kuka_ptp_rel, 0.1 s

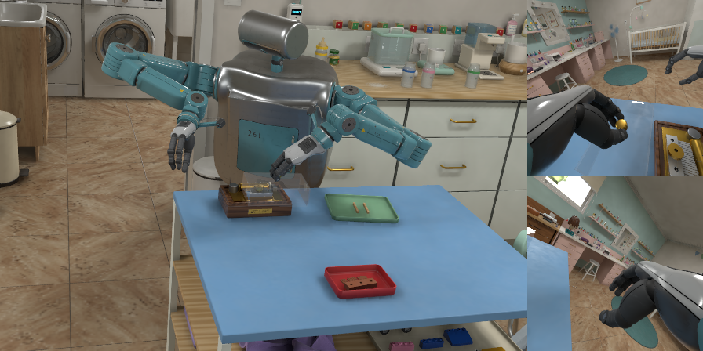R joints 130 48 -118 138 26 -77 115, 559 -157 938, 49 13 -86, 87 -13 47, 41, tips 15 19 124, 24 75 125, 6 75 126. L joints 91 48 -58 105 89 -67 41, 562 120 969, -20 -46 -86, -92 39 0, 14, tips 15 -30 124, 24 -60 125, 7 -58 124. Torso joints 164. Base. Camera 2238 413 1680, -90 -18 -39, -23 97 9

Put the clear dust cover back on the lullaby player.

L: PTP_REL {A1 0.23, A2 -0.09, A3 -0.17, A4 4.12, A5 -1.75, A6 -0.33, A7 4.56}
L: GRIP(0.0)
